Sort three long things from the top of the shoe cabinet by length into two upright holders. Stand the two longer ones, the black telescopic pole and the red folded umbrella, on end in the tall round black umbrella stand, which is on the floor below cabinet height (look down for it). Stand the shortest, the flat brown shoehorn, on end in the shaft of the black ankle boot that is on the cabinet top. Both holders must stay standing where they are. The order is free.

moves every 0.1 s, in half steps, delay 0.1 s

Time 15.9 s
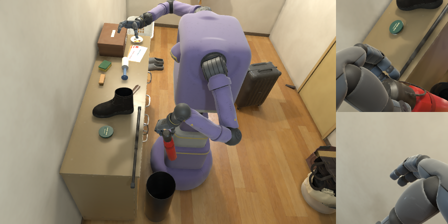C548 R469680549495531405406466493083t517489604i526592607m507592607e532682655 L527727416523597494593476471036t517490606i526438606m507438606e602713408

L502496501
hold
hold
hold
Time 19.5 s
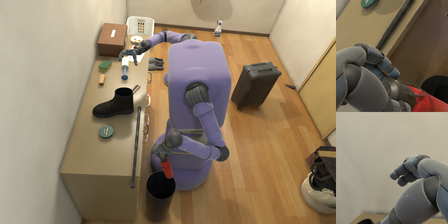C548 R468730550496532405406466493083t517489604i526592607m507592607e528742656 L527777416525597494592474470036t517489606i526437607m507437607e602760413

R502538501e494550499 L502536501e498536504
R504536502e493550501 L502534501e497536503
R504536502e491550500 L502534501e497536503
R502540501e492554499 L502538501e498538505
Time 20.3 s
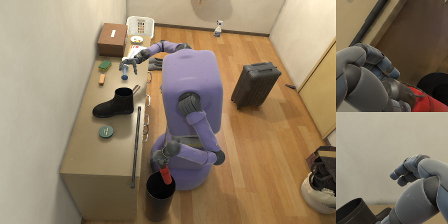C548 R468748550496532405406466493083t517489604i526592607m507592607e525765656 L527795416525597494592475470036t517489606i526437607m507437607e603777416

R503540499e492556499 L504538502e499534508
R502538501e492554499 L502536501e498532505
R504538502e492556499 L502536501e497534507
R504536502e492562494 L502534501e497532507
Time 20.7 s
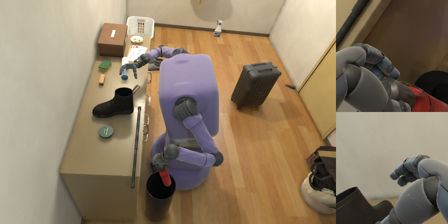C548 R468757550496532405406466493083t517489604i526592607m507592607e523777656 L527804416525597494592475470036t517489606i526437607m507437607e603785419

R503530499e491572487 L502528501e498530505
R502524501e488572482 L502522501e497524503
R499518502498500499500e492550488 L503514499e499516502
R497512501e496522494 L503506499e502506501
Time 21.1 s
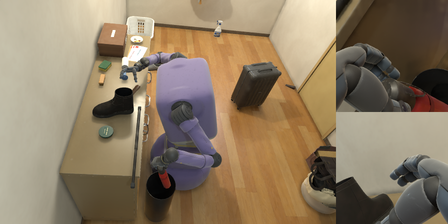C548 R468764550496532405406466493083t517489604i526592607m507592607e522792653 L527811416525597494592475470036t517489606i526437607m507437607e603792421

R502504501500500500500e499506497 L504500502e503498499
Re500502500 Le501496498
hold
R500500500
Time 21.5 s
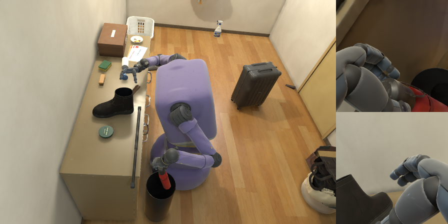C548 R468766550496532405406467493083t517489604i526592607m507592607e521795653 L527812416525597494592475470036t517489606i526437607m507437607e603793422

hold
L502502501
L502524501499502502500
L502550501499504502500
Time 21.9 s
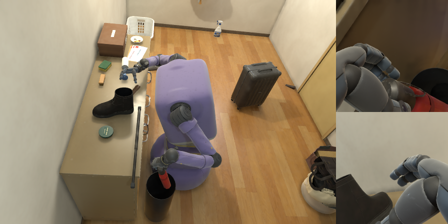C548 R468766550496532405406467493083t517489604i526592607m507592607e521795653 L527813416525597494592475470036t517489606i526437607m507437607e603793422

L504572502498506499500
L503584503498506499500
L503590503500506500500
L503592503500506500500
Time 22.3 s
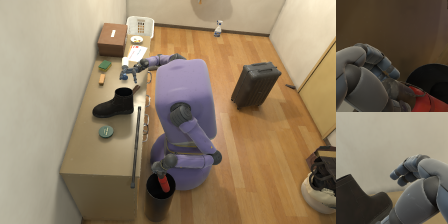C548 R468766550496532405406467493083t517489604i526592607m507592607e521795653 L527828416524597493591475467036t517489606i526437607m507437607e606796428

L505590504499506502500
L503590503499506502500
L503590503498506499500e489528524
L503590503498506499500
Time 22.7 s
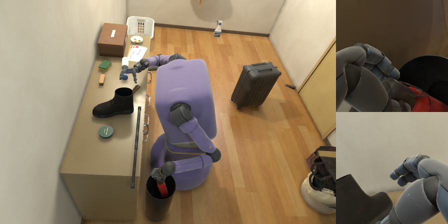C548 R468766550496532405406467493083t517489604i526592607m507592607e521795653 L528849417523597492589476462036t517489606i526437607m507437607e606801434

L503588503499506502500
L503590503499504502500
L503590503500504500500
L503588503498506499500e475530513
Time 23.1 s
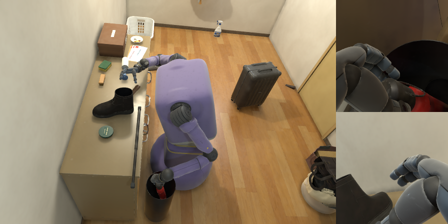C548 R468766550496532405406467493083t517489604i526592607m507592607e521795653 L528870418522597490588476459036t517489606i526437607m507437607e603806439

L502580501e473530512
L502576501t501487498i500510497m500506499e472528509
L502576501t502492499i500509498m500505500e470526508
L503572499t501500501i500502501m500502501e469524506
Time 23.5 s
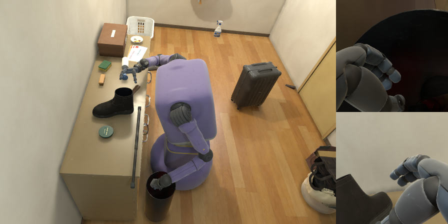C548 R468766550496532405406467493083t517489604i526592607m507592607e521795653 L528889418522597489587476456017t516477604i526444605m507444605e597812441

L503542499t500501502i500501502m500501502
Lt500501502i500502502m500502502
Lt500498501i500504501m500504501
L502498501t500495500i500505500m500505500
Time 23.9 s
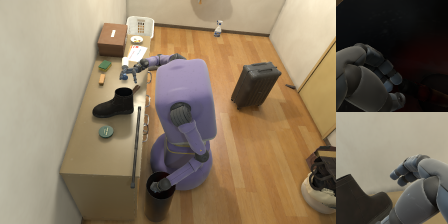C548 R468766550496532405406467493083t517489604i526592607m507592607e521795653 L528899418522597489587476456012t517475605i526448607m507448607e593816442

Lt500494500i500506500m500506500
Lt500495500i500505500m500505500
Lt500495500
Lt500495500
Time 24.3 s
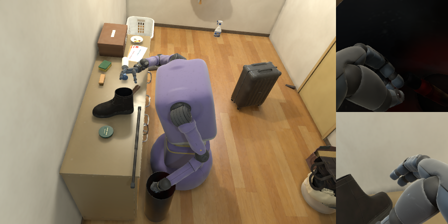C548 R468766550496532405406467493083t517489604i526592607m507592607e521795653 L528899418522597489587476456000t517470606i526454607m507454607e593816442

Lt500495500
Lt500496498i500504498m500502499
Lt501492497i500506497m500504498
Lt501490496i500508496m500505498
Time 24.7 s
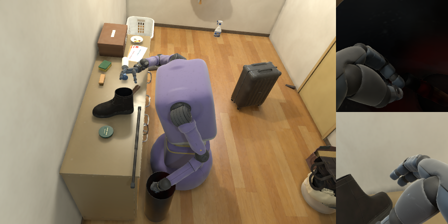C548 R468766550496532405406467493083t517489604i526592607m507592607e521795653 L528899418522597489587476456000t517466606i526455607m507455607e593816442

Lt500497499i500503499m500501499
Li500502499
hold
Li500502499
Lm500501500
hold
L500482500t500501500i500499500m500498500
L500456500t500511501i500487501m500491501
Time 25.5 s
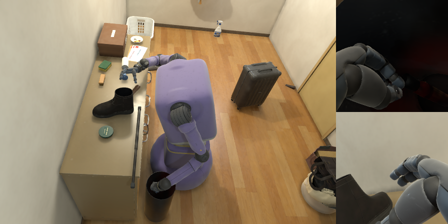C548 R468766550496532405406467493083t517489604i526592607m507592607e521795653 L528899418522597489587476456000t517465605i526456606m507456606e593816442

L500432500t500522501i500479501m500475501
L500418500t500523500i500476500m500480500
L500410500i500482499m500486499
L502410501m500491499e524476491
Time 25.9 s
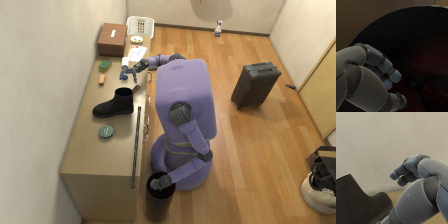C548 R468766550496532405406467493083t517489604i526592607m507592607e521795653 L528886418522597489587476457028t517482606i526438608m507438608e598811440

L503422497509502500500e513478482
L503438493521506496500e499480462
L505444480529506498500t500501500
L509444469536504499500
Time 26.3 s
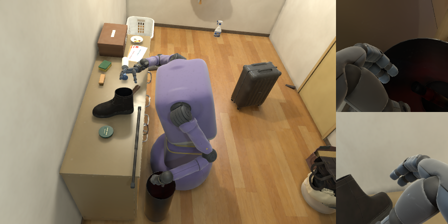C548 R468766550496532405406467493083t517489604i526592607m507592607e521795653 L528869418523597496586478453045t517490605i526429606m507429606e602805435

L510436458537500501500
L510426449537496506500
L507418446535492509500
L503410444533490510500
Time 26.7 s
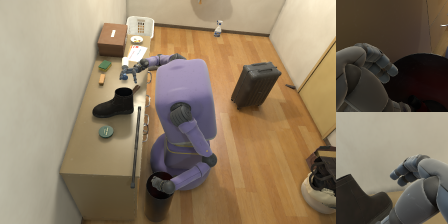C548 R468766550496532405406467493083t517489604i526592607m507592607e521795653 L530858411522596518585490449046t517491605i526429606m507429606e599801425

L497404444530486511500
L491402448527484514500
L486402454522484514500
L481402459519482515500
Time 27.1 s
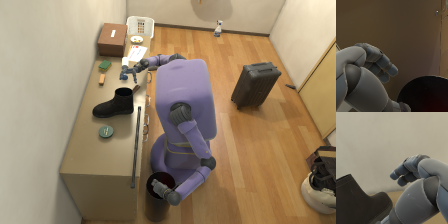C548 R468766550496532405406467493083t517489604i526592607m507592607e521795653 L529835398510589545590511458046t517491605i526429606m507429606e595797417

L474402464517480516500
L470402469514480517500
L464402473512480518500
L460402477509480519500
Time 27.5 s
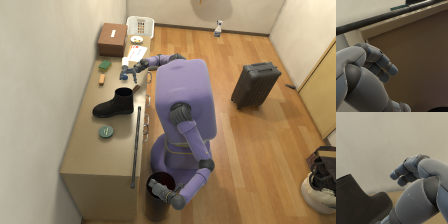C548 R468766550496532405406467493083t517489604i526592607m507592607e521795653 L523814389492582556593527473046t517491605i526429606m507429606e592795413

L457402483505478522500
L453404488504476526500
L450414493499478526500
L449424497496478529500e486506496
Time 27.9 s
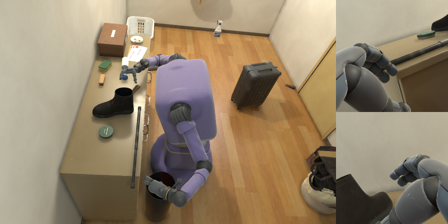C548 R468766550496532405406467493083t517489604i526592607m507592607e521795653 L513792385469576557590543491046t517491605i526429606m507429606e588795410

L454442499491478529500e489514504
L463462503488480527500
L473480506488484523500
L484496506487488518500
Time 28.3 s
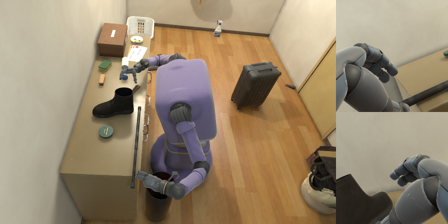C548 R468766550496532405406467493083t517489604i526592607m507592607e521795653 L502780384446571545580561501046t517491605i526429606m507429606e585798411

L494502504491492511500
hold
hold
L502502501
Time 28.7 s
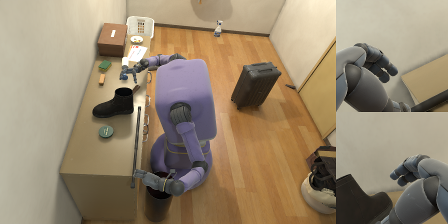C548 R468766550496532405406467493083t517489604i526592607m507592607e521795653 L499779385437568537574567502046t517491605i526429606m507429606e584802414

L495516502
L485534504
L480544504
L480546506
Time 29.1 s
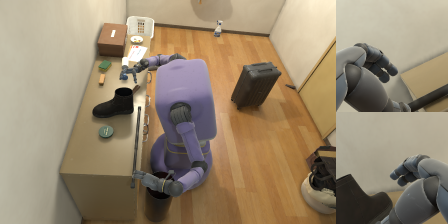C548 R468766550496532405406467493083t517489604i526592607m507592607e521795653 L497784385437568537574567502046t517491605i526429606m507429606e584804415

L481538507
L484530506
L485522504
L485516504
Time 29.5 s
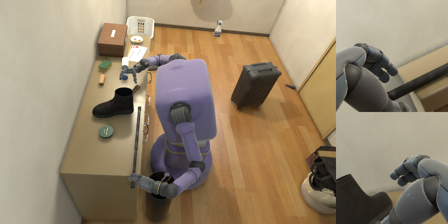C548 R468766550496532405406467493083t517489604i526592607m507592607e521795653 L493793386437568537574568502046t517491605i526429606m507429606e582807418

L492508503
hold
hold
hold
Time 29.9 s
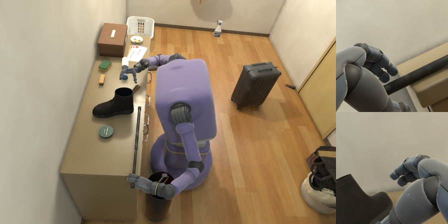C548 R468766550496532405406467493083t517489604i526592607m507592607e521795653 L490795387437568537574567501046t517491605i526429606m507429606e580808418

Lt500494500i500505500m500505500
hold
Li500505500m500505500
Lt500496500i500505500m500505500
Lt500496500i500505500m500505500
Li500505500m500505500
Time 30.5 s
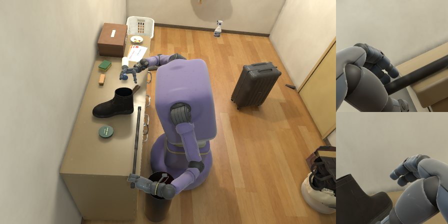C548 R468766550496532405406467493083t517489604i526592607m507592607e521795653 L490795387437568537574567501035t517485605i526435607m507435607e580808418

Lt500496500i500505500m500505500
Lt500496500i500505500m500505500
Lt500496500i500505500m500505500
Lt500496500i500505500m500505500
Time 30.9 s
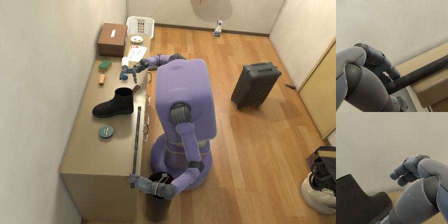C548 R468766550496532405406467493083t517489604i526592607m507592607e521795653 L490795387437568537574567501025t517481606i526441607m507441607e580808418

Lt500496500i500505500m500505500
Lt500496500i500505500m500505500
Lt500496500i500505500m500505500
Lt500496500i500505500m500505500
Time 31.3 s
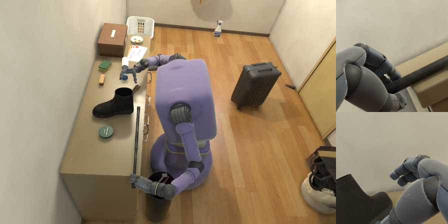C548 R468766550496532405406467493083t517489604i526592607m507592607e521795653 L490795387437568537574567501014t517477606i526447607m507447607e580808418

Lt500495500i500505500m500505500
Lt499500500i500500499m500505500
Li500499500m500506500
Lt501487496i500508496m500505498
Lt503475491i500515492m500509496
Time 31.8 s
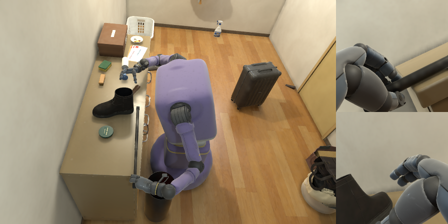C548 R468766550496532405406467493083t517489604i526592607m507592607e521795653 L490795387437568537574567501009t517475606i526451607m507451607e580808418

Lt504467485i500519488m500511494
Lt503477489i500516490
Li500516490m500507497
hold
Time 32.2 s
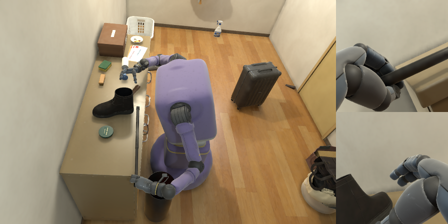C548 R468766550496532405406467493083t517489604i526592607m507592607e521795653 L490795387437568537574567502000t517462602i526457604m507457604e580808418

Lt503481490i500516490m500507497
Li500516490m500507497
L497500501t503480490
L489506500i500516490m500507497
L484510497
L484512497t503479489i500517489m500508496
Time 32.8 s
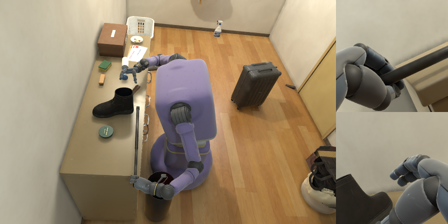C548 R468766550496532405406467493083t517489604i526592607m507592607e521795653 L489797387437568537574568502000t517462603i526458605m507458605e580809418

L489508500
L496502500
L500498500500500500500
hold
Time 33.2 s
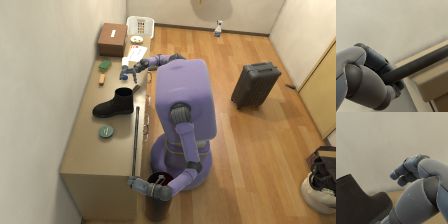C548 R468766550496532405406467493083t517489604i526592607m507592607e521795653 L486799386437568538574567502000t517462603i526459605m507459605e578809417

hold
Lt502489495i500509495m500504498
Lt500499500i500499500m500499500
Lt500502500i500498500m500498500
Lt500503500i500496500m500496500
Lt500511501i500488500m500492500
Lt500522501i500484501m500482501
Lt500519501i500483501m500484501
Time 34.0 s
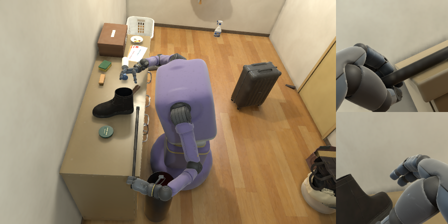C548 R468766550496532405406467493083t517489604i526592607m507592607e521795653 L486799386437568538574567502003t517469604i526451605m507451605e578809417

Lt500511501m500489501
Lm500494500
hold
Li500499500m500499500
hold
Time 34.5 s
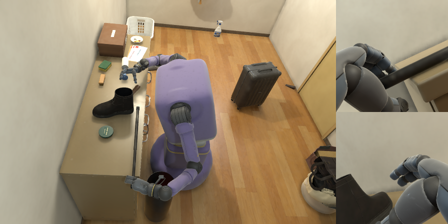C548 R468766550496532405406467493083t517489604i526592607m507592607e521795653 L486799386437568538574567502032t517484605i526436606m507436606e578809417

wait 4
L504494502
L507490503497496501500
L512488503496494500500
L512486503494494499500
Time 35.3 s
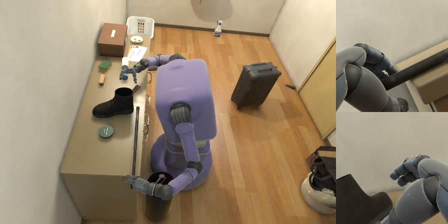C548 R468766550496532405406467493083t517489604i526592607m507592607e521795653 L487798386436568535574568502032t517484605i526436606m507436606e578809418

L512486503496494500500
L512488503496494500500
L512488503496496500500
L512486503496496500500
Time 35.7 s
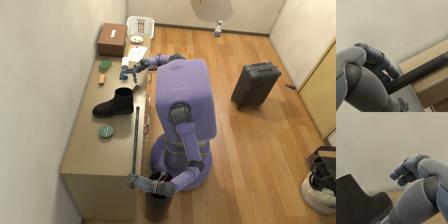C548 R468766550496532405406467493083t517489604i526592607m507592607e521795653 L489795387435570530574567503032t517484605i526436606m507436606e581809419

L508488501496496500500
hold
hold
hold
L506498501t500495500i500505500m500505500
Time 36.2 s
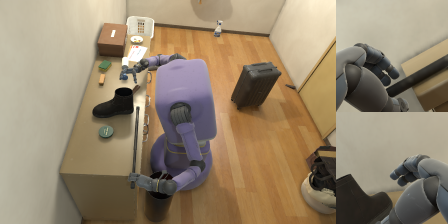C548 R468766550496532405406467493083t517489604i526592607m507592607e521795653 L490794387434571527574567503032t517484605i526436606m507436606e583809420

L509496500
Lt500495500
Lt500496500i500504500m500504500
Lt500496500i500504500m500504500
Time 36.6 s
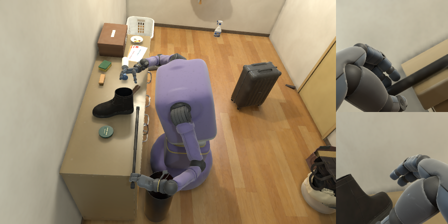C548 R468766550496532405406467493083t517489604i526592607m507592607e521795653 L491794387434570527574568503023t517479605i526441606m507441606e583809420

Lt500496500i500504500m500504500
Lt500496500i500504500m500504500
L502498501t500496500i500504500m500504500
Lt500496500i500504500m500504500
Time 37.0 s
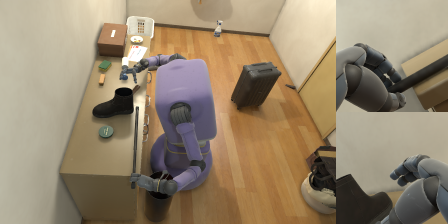C548 R468766550496532405406467493083t517489604i526592607m507592607e521795653 L491794387434570527574568503014t517475606i526445606m507445606e583809420

Lt500498499i500501499m500500499
Lt500491497i500505497m500502498
Lt501485495i500510496m500505498
Lt501484495i500511496m500506498
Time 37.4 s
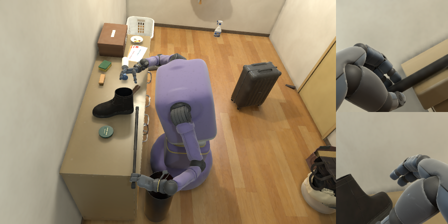C548 R468766550496532405406467493083t517489604i526592607m507592607e521795653 L491794387434571527574567503012t517474605i526446606m507446606e583809420

Li500511496
Lm500506498
hold
L502492501t501484495
L501472503494498499500e508484488
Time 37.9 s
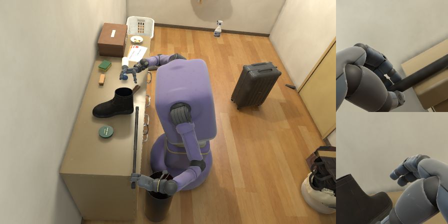C548 R468766550496532405406467493083t517489604i526592607m507592607e521795653 L491794387434570527574568503011t517473605i526447606m507447606e583809420

L502446505488498501500
L502430510484500510500
L501424512482502520500
L503420512480502524500
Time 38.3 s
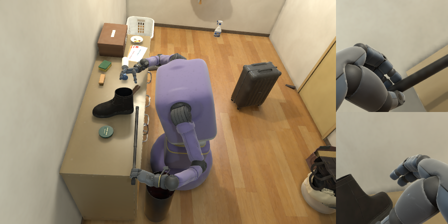C548 R468766550496532405406467493083t517489604i526592607m507592607e521795653 L491783388431569520570571497011t517473605i526447606m507447606e584806418

L504418515480504526500
L504416521480506526500
L502414525480506526500
L501412527478506525500
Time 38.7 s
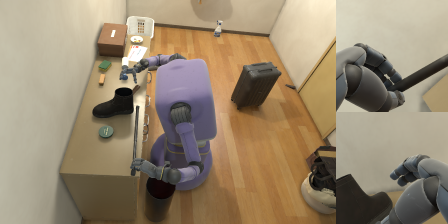C548 R468766550496532405406467493083t517489604i526592607m507592607e521795653 L491765391419557513555582483011t517473605i526447606m507447606e579807416

L501410531479508523500e476484471
L501410536478508521500e476476465
L502410540478508521500e474470464
L500412544478508519500e470468465
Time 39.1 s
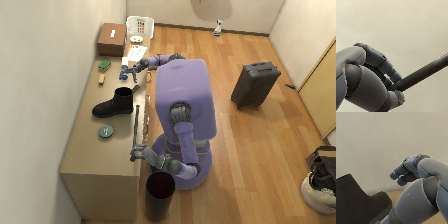C548 R468766550496532405406467493083t517489604i526592607m507592607e521795653 L491745398411545509540585466011t517473605i526447606m507447606e574804410

L501414547477510516500e469462462
L499416550478510514500e470456460
L500418553478508514500e473450462
L501420557476508514500
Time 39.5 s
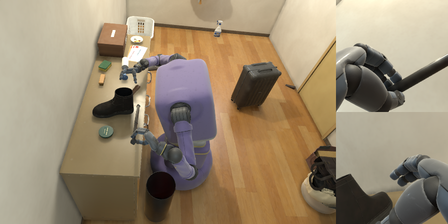C548 R468766550496532405406467493083t517489604i526592607m507592607e521795653 L490726408407536508527582450011t517473605i526447606m507447606e567795401

L500422559477510512500
L498424563478510510500
L499428565478508510500
L500430568478508510500
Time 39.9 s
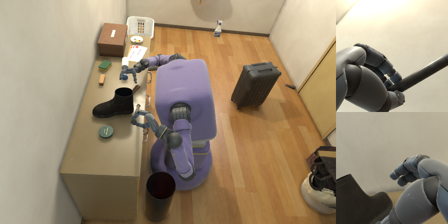C548 R468766550496532405406467493083t517489604i526592607m507592607e521795653 L490710421405529509516574435011t517473605i526447606m507447606e561782393

L499432570479510508500
L499436574479510508500
L499438576479508508500
L498442578478508505500
